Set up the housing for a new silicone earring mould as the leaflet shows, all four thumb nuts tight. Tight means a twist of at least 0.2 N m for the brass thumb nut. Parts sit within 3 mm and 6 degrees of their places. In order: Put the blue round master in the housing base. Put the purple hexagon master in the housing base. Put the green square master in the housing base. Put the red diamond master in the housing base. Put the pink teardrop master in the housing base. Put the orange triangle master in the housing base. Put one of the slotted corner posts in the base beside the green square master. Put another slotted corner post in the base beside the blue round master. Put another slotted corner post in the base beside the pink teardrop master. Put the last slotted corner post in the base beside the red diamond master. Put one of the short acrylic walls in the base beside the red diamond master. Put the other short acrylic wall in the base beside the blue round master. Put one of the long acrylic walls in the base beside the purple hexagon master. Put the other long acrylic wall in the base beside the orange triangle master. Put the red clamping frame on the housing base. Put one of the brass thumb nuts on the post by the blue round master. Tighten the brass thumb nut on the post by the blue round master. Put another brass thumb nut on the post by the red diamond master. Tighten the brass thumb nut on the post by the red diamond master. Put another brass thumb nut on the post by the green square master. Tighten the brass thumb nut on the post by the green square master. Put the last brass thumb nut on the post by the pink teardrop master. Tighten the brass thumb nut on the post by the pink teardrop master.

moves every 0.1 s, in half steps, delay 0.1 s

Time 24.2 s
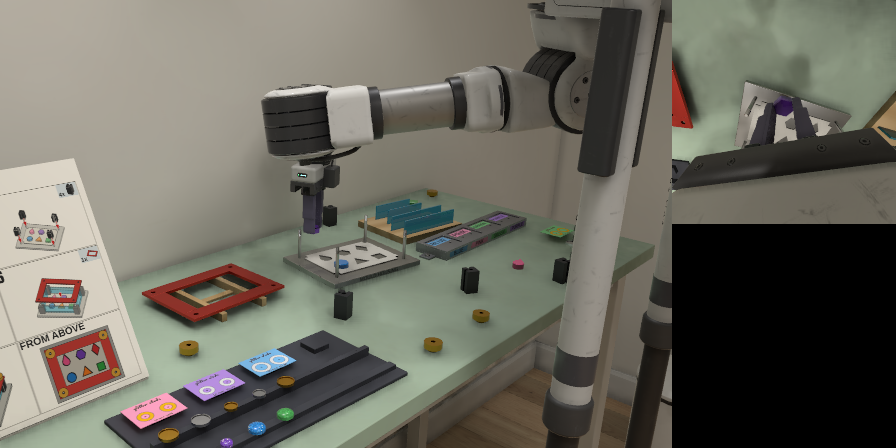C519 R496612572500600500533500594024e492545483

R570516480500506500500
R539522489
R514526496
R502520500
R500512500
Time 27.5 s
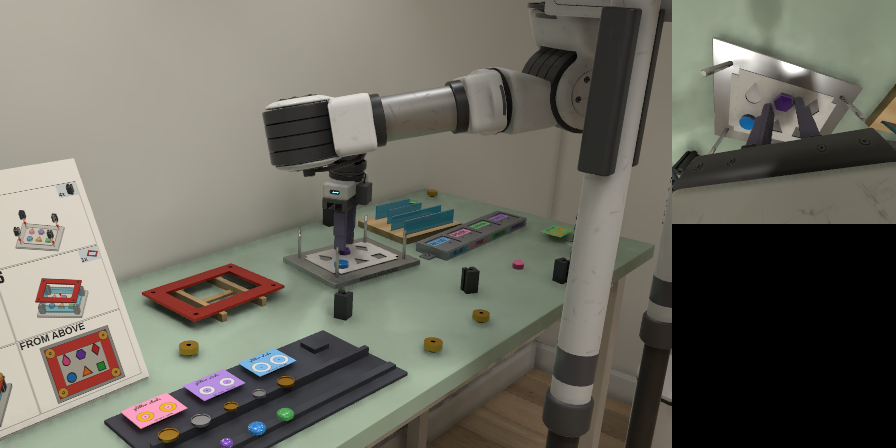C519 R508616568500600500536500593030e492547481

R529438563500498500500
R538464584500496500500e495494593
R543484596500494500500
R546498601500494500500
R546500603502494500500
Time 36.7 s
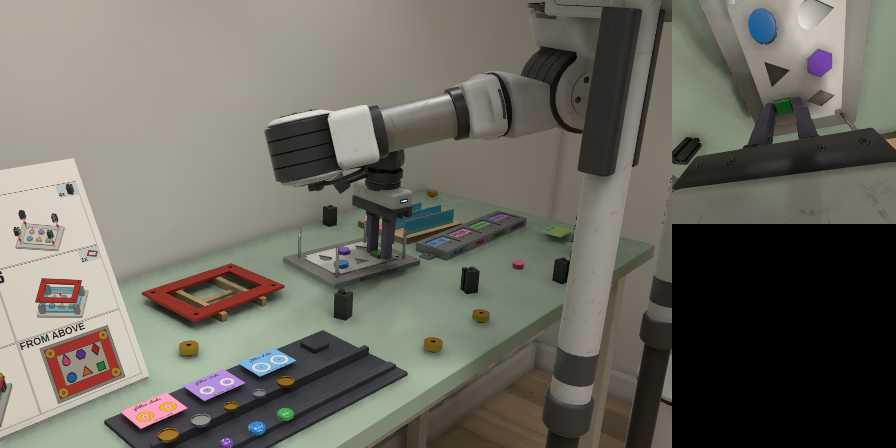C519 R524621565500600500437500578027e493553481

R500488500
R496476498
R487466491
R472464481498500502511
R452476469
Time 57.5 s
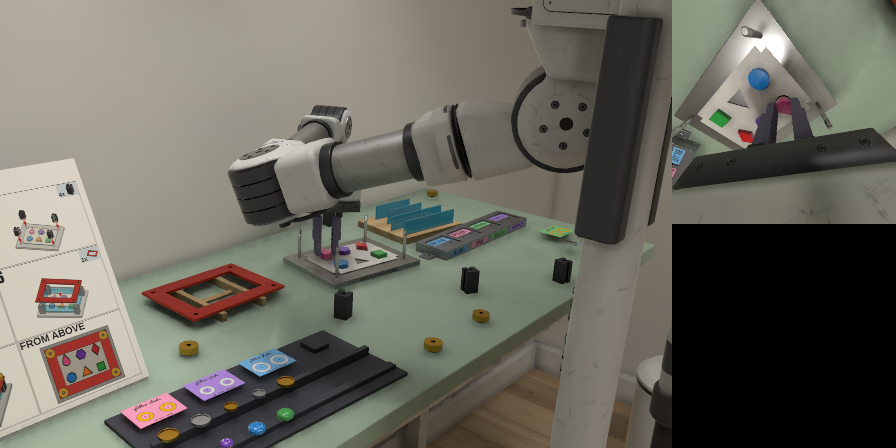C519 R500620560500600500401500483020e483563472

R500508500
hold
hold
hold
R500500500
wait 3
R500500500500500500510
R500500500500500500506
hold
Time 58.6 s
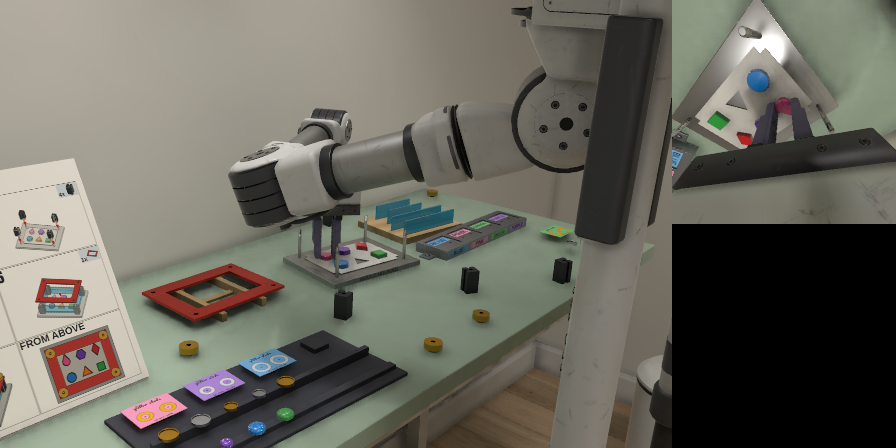C519 R500621560500600500401500483020e483564472

hold
hold
hold
R500496500
R500488500
R500472498
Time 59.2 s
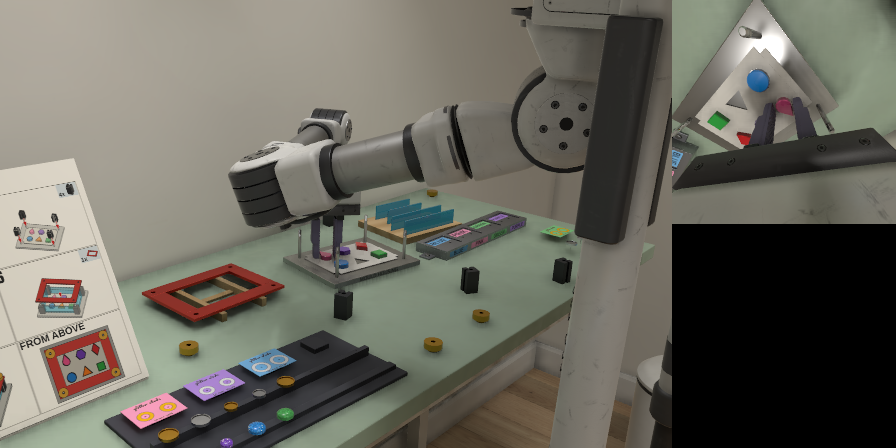C519 R500621560500600500401500483026e483563472

R495450489500504500500
R487442473500508500518
R478456452500514500500
R468476433500520500500
R460492416500524500500
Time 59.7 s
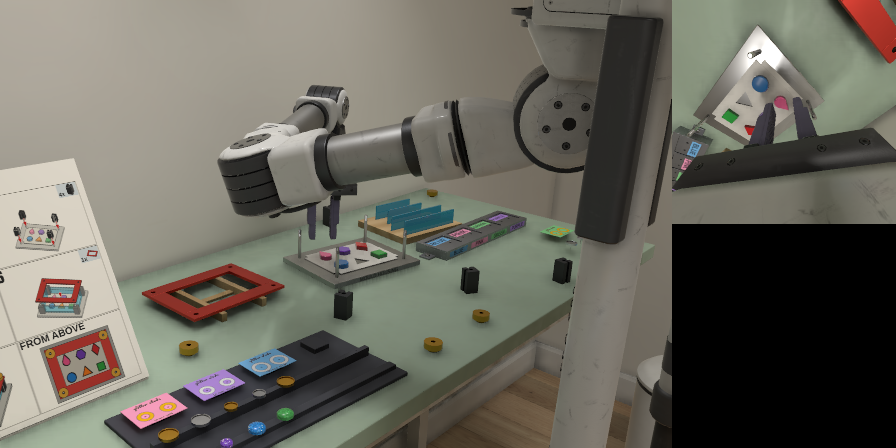C519 R497610555500600500401500489026e480558467

R455498405498528500500e485504403
R454500399498530500500
R454502399498530498500
R452502399498530498500
R452500399500530500500
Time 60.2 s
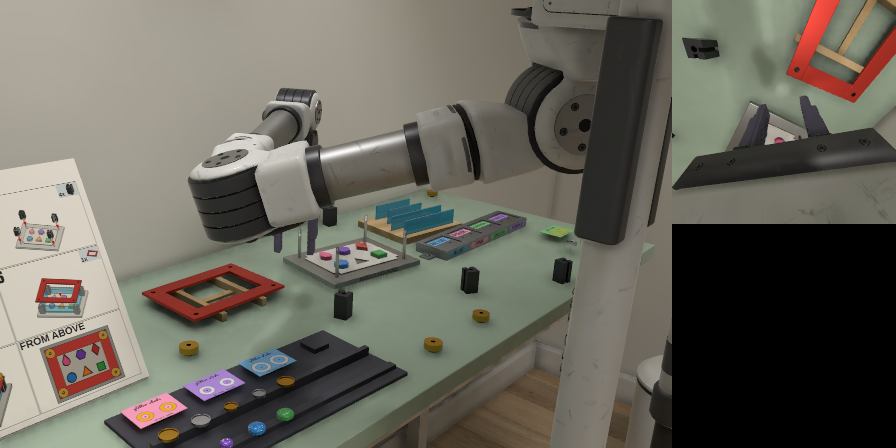C519 R484609528500600500401500517044e476558436

R452500399500530500500
R452500399498530500500e521494401
R452500399498530500500
R454500401498530500500
R452500399498528500500
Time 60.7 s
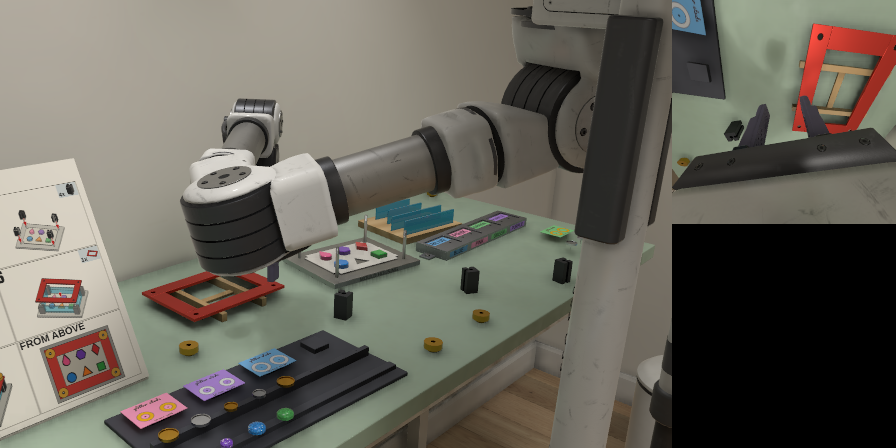C519 R472609501500600500410500543044e482555409

R452500399500530500500
R452500399500530500500e543492421
R452500399500530500500
R452500401498530500500
R452500399498530500500
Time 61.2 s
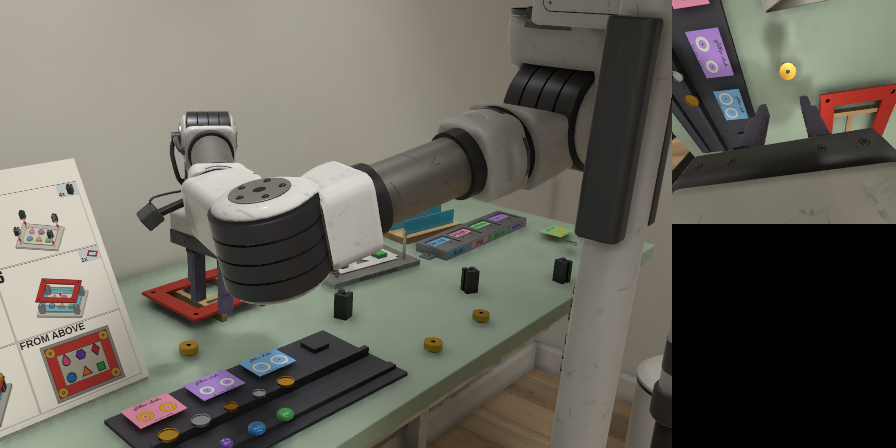C519 R461609476500600501423500564044e491552392

R452500399498530500500
R452500399500530500500e543488451
R452500399500530500500e541492457
R454500399500530500500
R454500401498530500500
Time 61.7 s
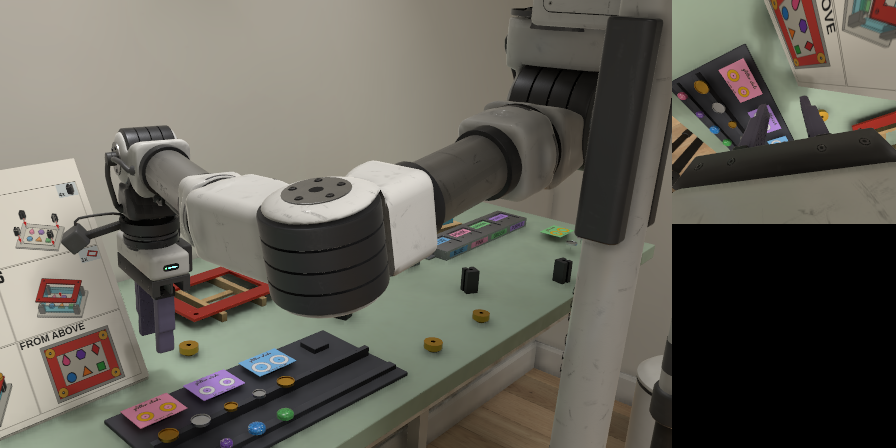C519 R448609449500600501443500582044e502548378

R452500401498530500500
R452500399498530500500
R452500399500530500500e520494484
R452500399500530500500e515496488
R455502403498530502500e507496493
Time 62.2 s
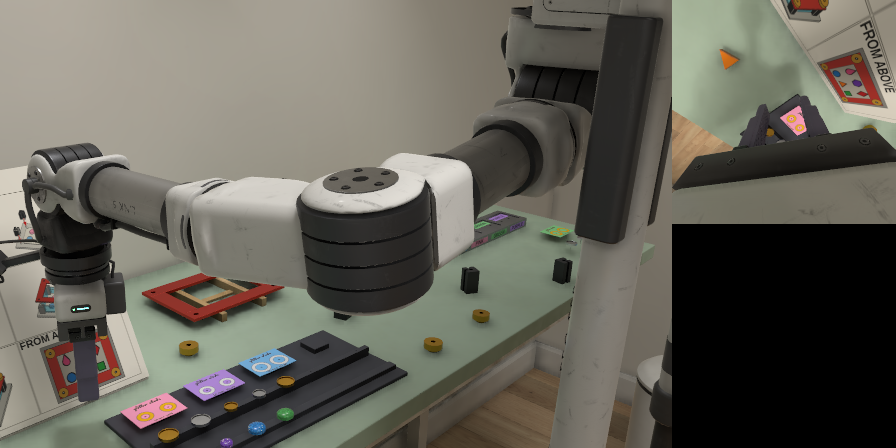C519 R436609423501600500468500595044e509544371

R458510414498526502500
R468520435500520500500
R484530466500512500500
R495532491
R500524500
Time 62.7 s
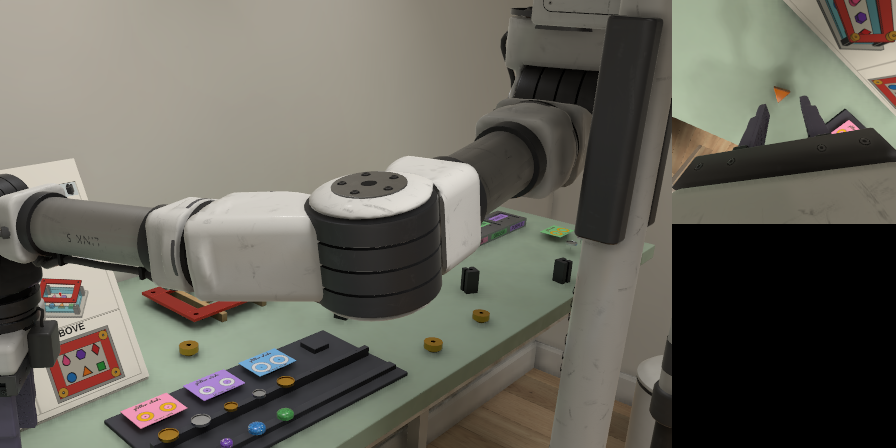C519 R427613403501600501488499599044e510545371

R500512500
hold
hold
R500500502
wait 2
R502512500
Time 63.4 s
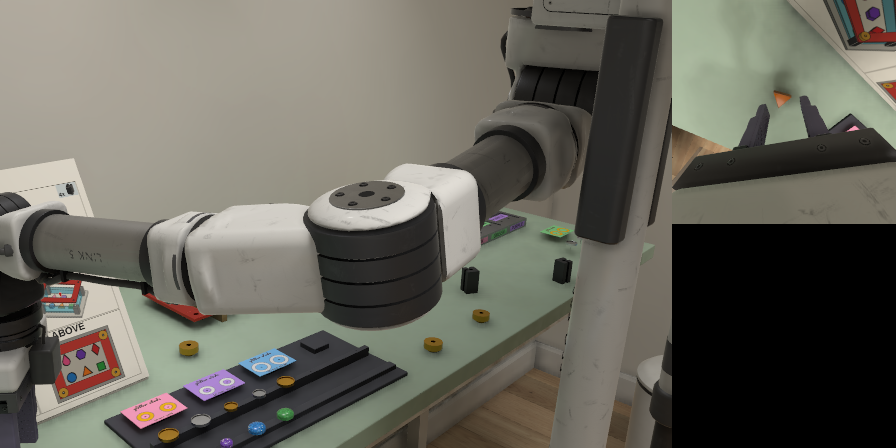C519 R427616403500600500488500599044e510547371

R502522500500498498500
R502528500
R502528500
R502526500498500500500
R502520500
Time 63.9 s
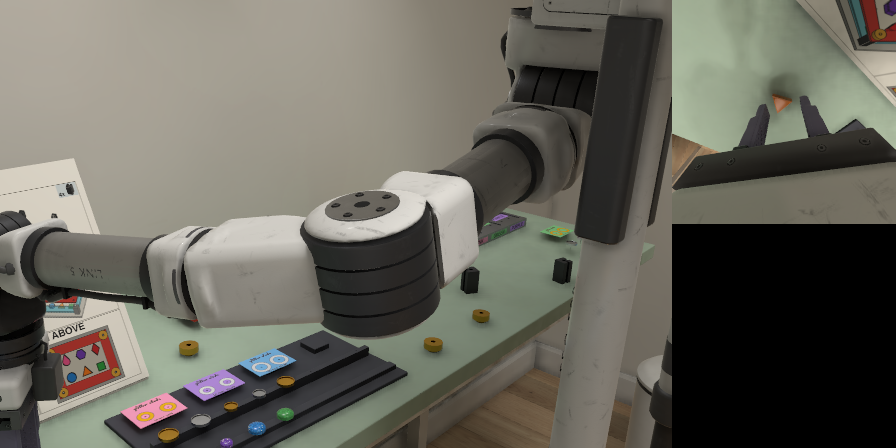C519 R428622403501600500487500599044e510549372

hold
hold
R500500500500500500472
hold
hold
hold
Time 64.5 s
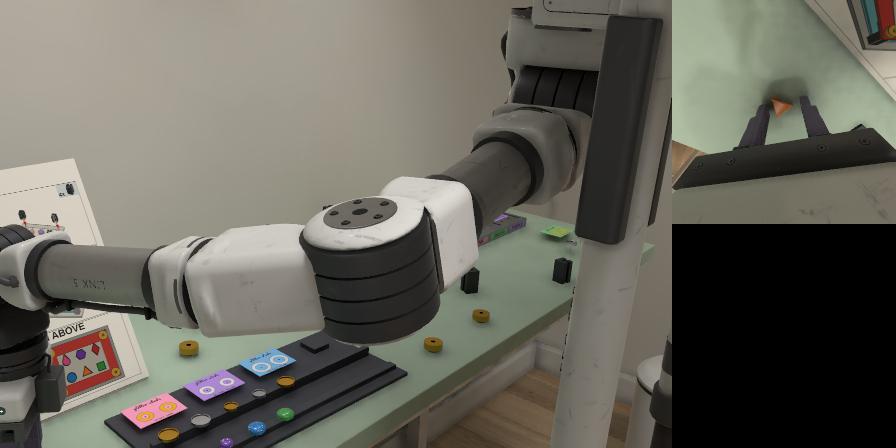C519 R428624403501600499487501599044e510550372

hold
hold
hold
hold
R500480500
R500458502
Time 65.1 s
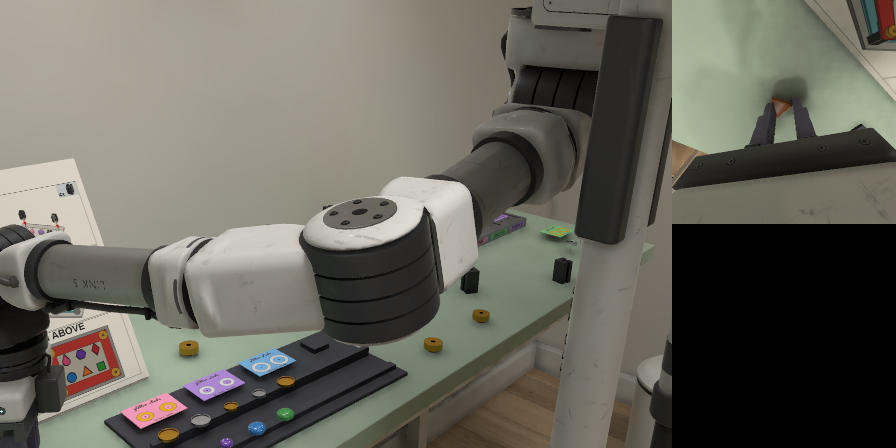C519 R428624403501600499487501599025e510550372

R507430511
R515412526500498500500e503466492
R528416551500494500500e507470491
R540436572502492498500e502474496
R550464587502492498500e496482500
